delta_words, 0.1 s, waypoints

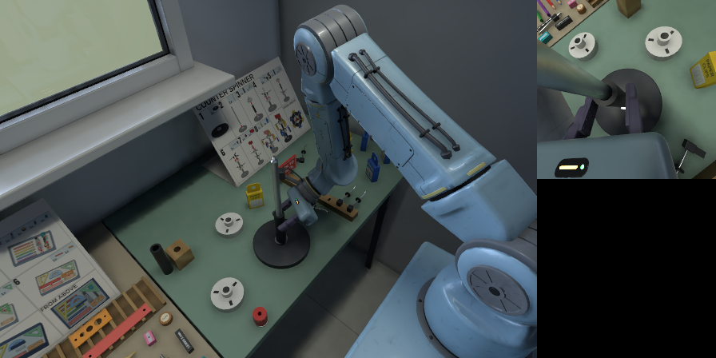R -26 631 531, -79 57 -23, -29 0 96, 39. Base. Camera 738, -6 69 72, 100 8 0

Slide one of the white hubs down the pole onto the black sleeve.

R right 35 up 29 away 18 tipnear 1 B500500500
